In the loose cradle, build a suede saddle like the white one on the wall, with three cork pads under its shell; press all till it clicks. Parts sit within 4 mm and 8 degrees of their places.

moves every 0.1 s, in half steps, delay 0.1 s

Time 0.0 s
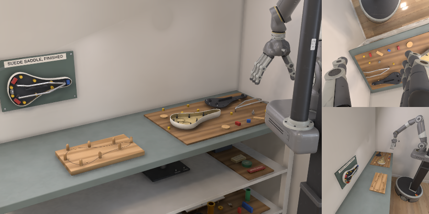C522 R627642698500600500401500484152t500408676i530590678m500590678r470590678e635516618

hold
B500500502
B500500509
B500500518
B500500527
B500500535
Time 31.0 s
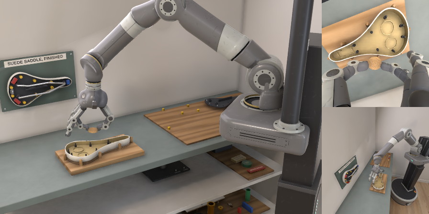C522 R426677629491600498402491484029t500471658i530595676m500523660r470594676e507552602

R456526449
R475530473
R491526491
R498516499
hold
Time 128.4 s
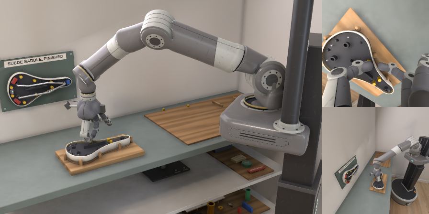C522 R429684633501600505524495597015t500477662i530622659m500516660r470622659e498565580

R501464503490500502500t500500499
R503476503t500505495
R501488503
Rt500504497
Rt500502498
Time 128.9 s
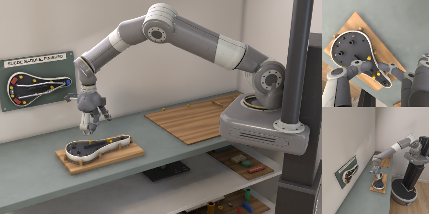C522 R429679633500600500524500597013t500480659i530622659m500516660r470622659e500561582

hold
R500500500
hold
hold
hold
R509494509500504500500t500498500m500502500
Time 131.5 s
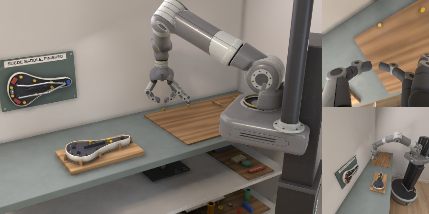C522 R503677714500600500600500498015t500479658i530622659m500518660r470622659e510563627

R578500589500542500500
R580500590502540501500
R579500587502540501500
R569502579503538499500
R559510567503532499500
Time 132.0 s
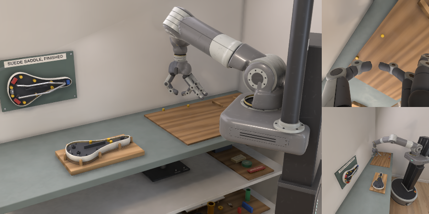C522 R527677741500600499589500455015t500479658i530622659m500518660r470622659e521576650

R543528546502522501500
R527544528502512501500
R510542511
R501528503500502500500
R498514499
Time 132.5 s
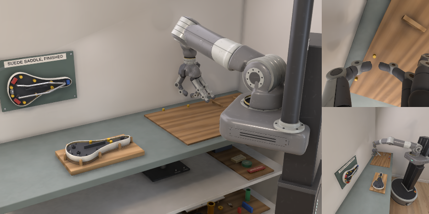C522 R535685750500600500582500443015t500479658i530622659m500518660r470622659e526584657

hold
hold
hold
hold
hold
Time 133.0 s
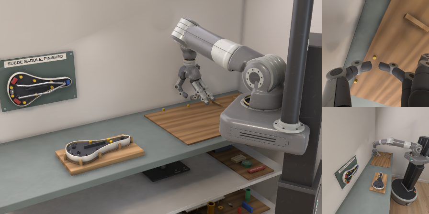C522 R535687750500600500581500442015t500479658i530622659m500518660r470622659e526585658

hold
R498512499
R497524501
R497536501
R499538502
R500532500
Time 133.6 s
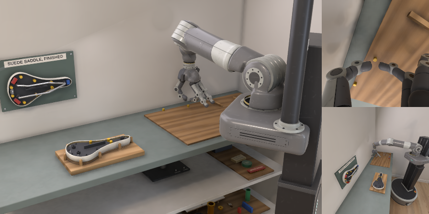C522 R534693750500600499582499442015t500479658i530622659m500518660r470622659e526589659

R500520500
R500510500
R500504500
hold
hold
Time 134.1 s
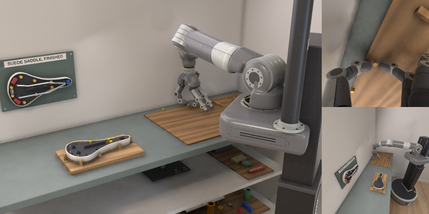C522 R534697751500600500582500442015t500479658i530622659m500518660r470622659e526591660

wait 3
Rt500506500i500503498m500495500r500502498
R503500499
Rm500495500
R500498500t500504500m500495500
Rt500499500m500499499
Rt500500498i500498502m500496497r500502498
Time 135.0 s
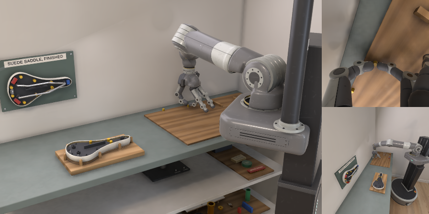C522 R535696751500600500582500442005t500485658i530624657m500513661r470621660e526591659

Rt500501498i500494505m500496497r500499501
Rt500503499i500493506m500495498r500498502
Rt500504499i500492506m500495498r500497503
Rt500504498i500492506m500494497r500496503
Rt500505498i500492506m500493497r500495504
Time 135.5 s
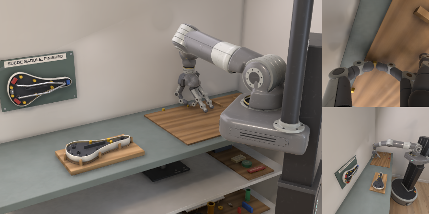C522 R535696751500600500582500442004t500484658i530618663m500512660r470619662e526591659

Ri500492505m500492496r500496503
Rt500505497i500492505m500491495r500497502
Rt500506497i500492505m500490495r500497502
Ri500492505r500497502
R500502500i500492505r500496503
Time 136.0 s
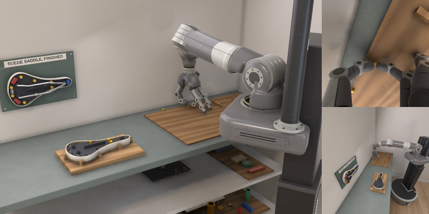C522 R535696751500600499581499442004t500484658i530606670m500512660r470611668e526591659

R500494500
R500478500e494492493
R500458500i500496502r500500499e494478489
R501440498
R501440498
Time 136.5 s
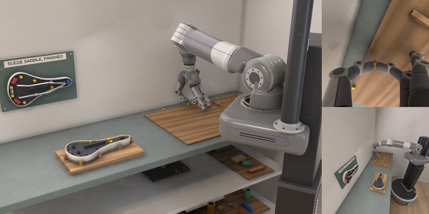C522 R535690750500600500582500442004t500484658i530599675m500512660r470605672e525586658

R500460500i500498501
R500478500
R500490500
hold
hold
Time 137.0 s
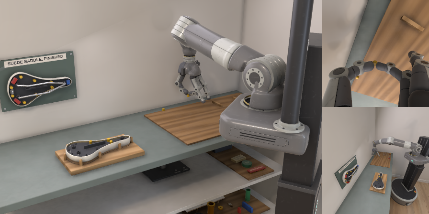C522 R535682750500600500582500442004t500484658i530598675m500512660r470602674e525582657

hold
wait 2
R496486494
R490472484500498500500
R474472461500494500500
R454484437500492500500
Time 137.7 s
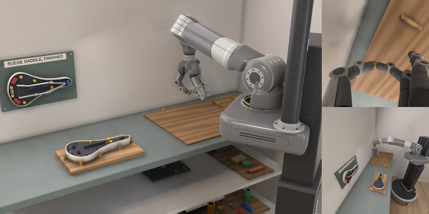C522 R533678748500600500582500443004t500484658i530598676m500512660r470602674e522578653

R439494419501492498500
R431498406501490498500
R431500402498490499500
R431500402498490499500e457474416
R431500402498490499500e461478413
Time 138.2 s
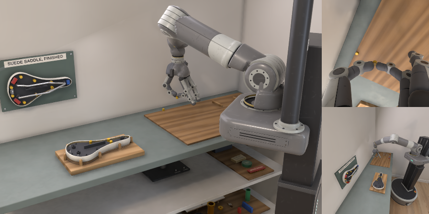C522 R518677726500600500586500450004t500484658i530598676m500512660r470602674e511569635

R431500402498490499500e467480414
R431498402498490499500
R432500404500490500500
R430500404500490500500
R431500402498490499500
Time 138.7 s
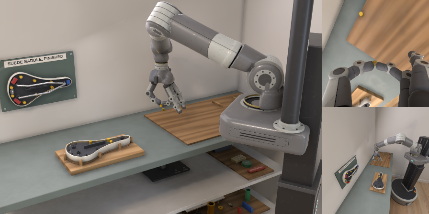C522 R496677697500600501591500459004t500484658i530598676m500512660r470602674e502562606

R431500402498490499500
R430500404498490499500
R430500404498490499500
R431500402500490500500
R433500403499488502500
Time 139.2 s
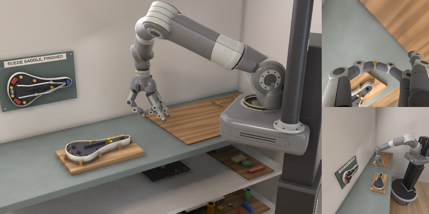C522 R477677670501600501595500468004t500484658i530598676m500512660r470602674e500560584

R431500402497488501500e502506430
R430500404498490499500e503510431
R430500404500490500500e505508436
R431500402500490500500
R431500402499490502500
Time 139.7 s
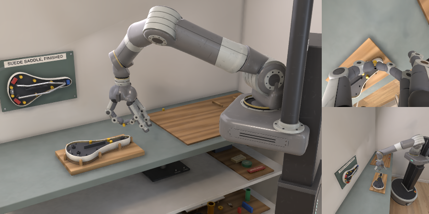C522 R459677645500600500597500477004t500484658i530598676m500512660r470602674e501561569

R430500404497490501500
R433500407498490499500
R443508418500490500500
R455516435499494502500
R474520461499496502500
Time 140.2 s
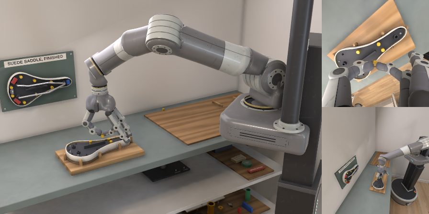C522 R440678618501600500599499487004t500484658i530598676m500512660r470602674e502567554

R489520486
R497514497
hold
R500500500
hold
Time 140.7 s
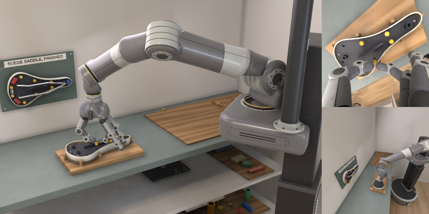C522 R437681614500600500599500488004t500484658i530598676m500512660r470602674e502569554

hold
hold
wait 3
R501512503
R501522503
R499524502
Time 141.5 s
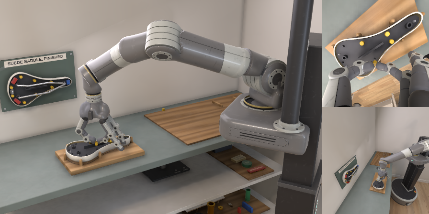C522 R437682614500600500599500488004t500484658i530598676m500512660r470602674e502569554

R499520502
R502512501
hold
R500500500
hold
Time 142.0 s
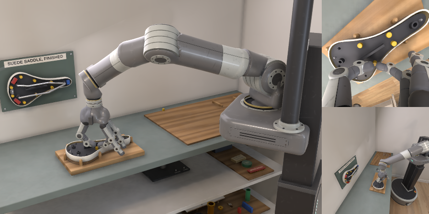C522 R437687615500600500599500488004t500484658i530598676m500512660r470602674e500572554

Rt500505497m500493496r500505497
Rt500502499m500497499r500502499
Rt500499500m500501500r500499500
Rt500497500m500502500r500499501
Rt500496500m500504500
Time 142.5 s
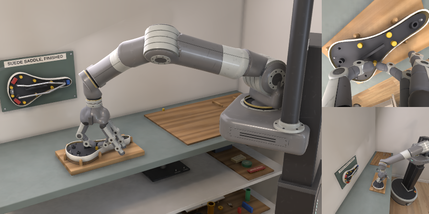C522 R437687615500600500599500488004t500484658i530598676m500512660r470603674e500572554

Rt500497500i500508496m500504500r500506497
Rt500499500i500516491m500503500r500513491
Ri500515490r500514490
R500498500i500511492r500509493
R500490500i500506495r500512490
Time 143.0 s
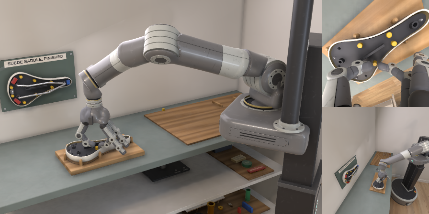C522 R437687615500600500599500488012t500481658i530612668m500516660r470613666e500572554

R500484500
R502486501i500507494r500509492
R506492501501500498500i500507495r500508493
R516498499499500493500i500513489r500505496
R523500498498500490500r500505496
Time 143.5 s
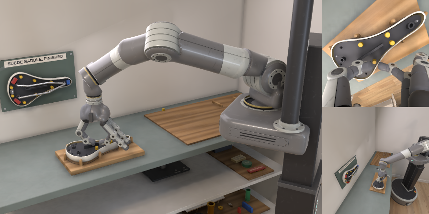C522 R438684615501600500599499488012t500481658i530615665m500516660r470622660e501570554

R518506499
R509514500
R500522500
R497526501501500498500r500502498
R497532501
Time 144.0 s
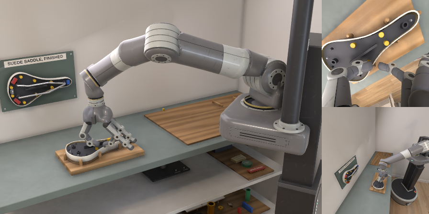C522 R441686614504600499599495488011t500482657i530623658m500516660r470623658e501571554

R500538500e489532499
R504536500499500497500t500496506
R507530499t500494508
R509518500t500492509
R512504499t500491510
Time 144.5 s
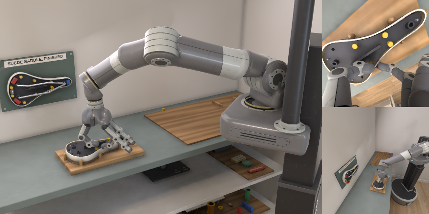C522 R440688615503600500599497489007t500486652i530623658m500516660r470623659e500573554

R510486498t500491511
R507472499t500491510
R502466501500500504500i500502498
R502466501500500509500t500501498
R504476502t500504495
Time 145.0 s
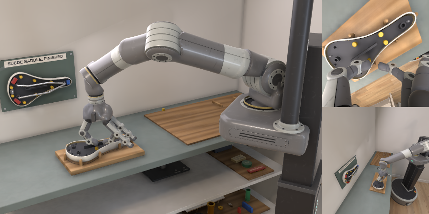C522 R441681614502600500599498488017t500476663i530623658m500517660r470623659e503567552

R502488501501500503500t500505495
R498496499
hold
hold
hold
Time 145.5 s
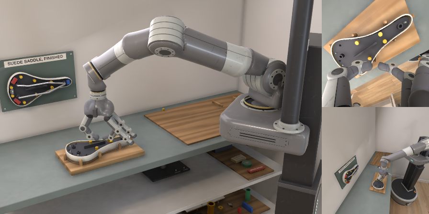C522 R441679614500600500599500489012t500481658i530623659m500517660r470623659e504565552

hold
hold
R514494509500502500500t500492500m500508500
R530486516500504500500
R556488531500510500500
R582496542498514499500
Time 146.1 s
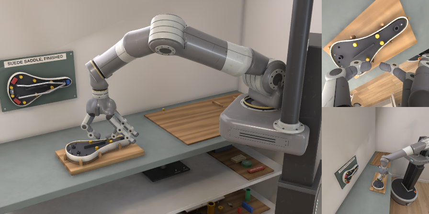C522 R446677617500600500599500486024t500475658i530623659m500523660r470623659e506562552

R597500552498516499500
R605500558501518498500
R609498559501518498500
R610498558500518500500
R609500559501518498500e504480530
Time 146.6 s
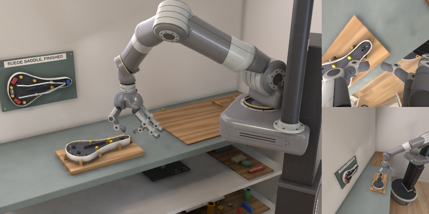C522 R474677632499600500595500470028t500473658i530623659m500524660r470623659e510552558

R609500559501518498500e499486535
R608500557501518498500
R610500558501518498500
R609500559499518497500
R609500559499518497500
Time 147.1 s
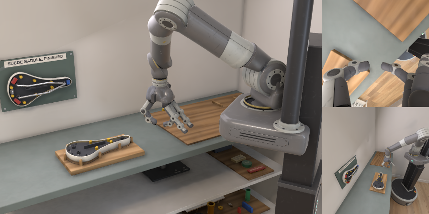C522 R505677647500600500589500454028t500473658i530623659m500524660r470623659e510547572

R609500559501518498500
R610500558500520500500
R610500558500520500500
R609500559501518498500
R607500559501518498500
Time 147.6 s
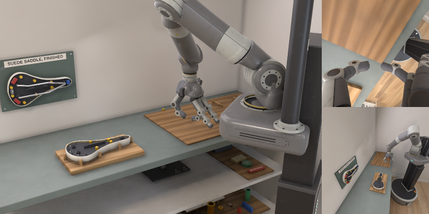C522 R532677662499600499580500440028t500473658i530623659m500524660r470623659e510544590

R607500559501518498500
R609500559501518498500
R609500559501518498500
R608500557501518498500
R606498556501518498500
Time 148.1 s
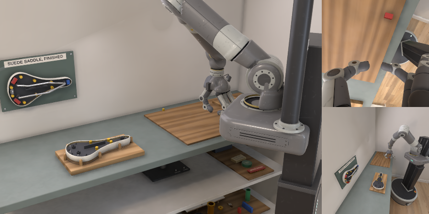C522 R565677680500600499567500426028t500473658i530623659m500524660r470623659e518547622

R603500554501518498500
R590508548500516500500
R565526535502512501500
R539544520
R515542509501502498500
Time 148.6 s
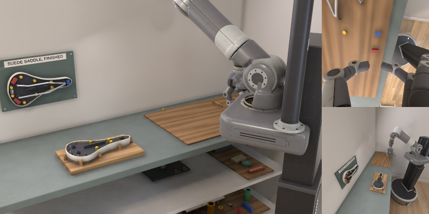C522 R589681692499600499556500417028t500473658i530623659m500524660r470623659e528554644

R504530502501502498500
R500516500
hold
hold
R498500499
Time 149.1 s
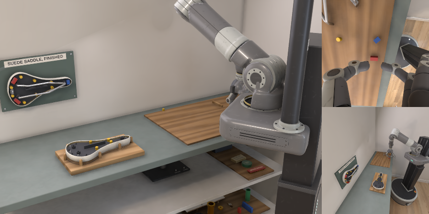C522 R590687693500600500556500417028t500473658i530623659m500524660r470623659e528557646

hold
hold
R500500500
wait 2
R497510501500498500500
R495522502
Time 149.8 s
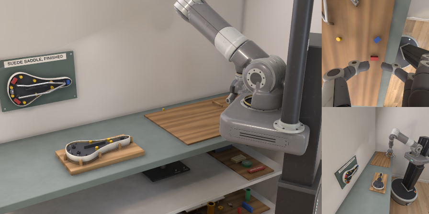C522 R590688693500600500556500417028t500473658i530623659m500524660r470623659e528558646

R495532502500498500500
R497536501
R500528500
R500518500
R500508500
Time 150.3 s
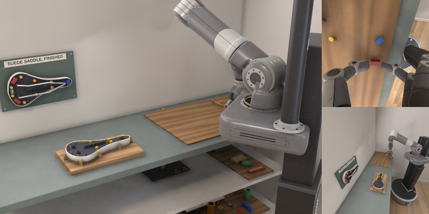C522 R589695693500600500557500418028t500473658i530623659m500524660r470623659e527563649

R500504500
hold
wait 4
Rt500507500i500502498m500495500r500502498
hold
Rm500495500
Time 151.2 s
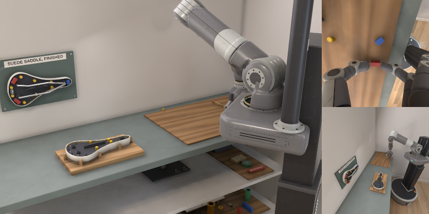C522 R589696693500600500557500418026t500474658i530623659m500523660r470623659e527563650

Rt500503500m500495500
Rt500499499i500502498m500497499r500502498
Rt500501498i500499500m500495497r500499500
R500492500i500498502r500498502
R500478500t500504498i500498502m500495498r500498502
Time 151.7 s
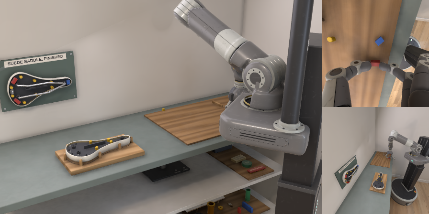C522 R589696693500600500557500418018t500477658i530619662m500519660r470619662e527563650

R500460500i500499501m500494498r500498501
R500444500t500505498i500497502r500497502
R500444500i500496503m500493497r500496503
R501462498t500506497i500496503m500491496r500492505
R500480500i500494504r500492505
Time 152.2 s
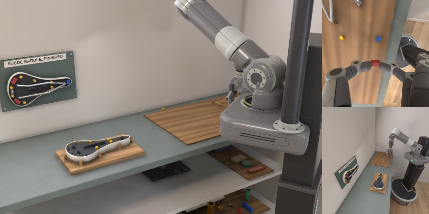C522 R589683693500600500557500418018t500478658i530615666m500519660r470614666e528555644

R499492502t500507497i500494504m500490496r500492505
R500496500i500494504r500492505
Ri500493504m500490495r500492505
hold
hold
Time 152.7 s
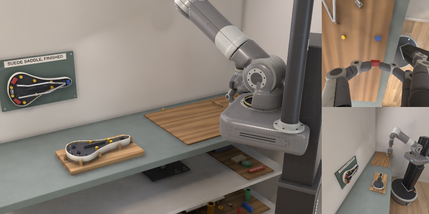C522 R589682693500600500557500418018t500478658i530605672m500519661r470601674e528553643

R495486497500498500500i500495502r500498501
R483474494500494500500
R457476482500484500500i500495502
R432486471500474500500i500495502r500499500
R409494464500464500500e463480428
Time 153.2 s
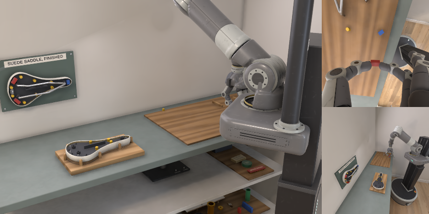C522 R580677690500600500566500425018t500478658i530597675m500519660r470598675e525548634

R394498457500460500500e461482418
R389500453500458500500r500497501e469478415
R389500453500458500500e477478417
R389500455498458499500
R387500454497458501500
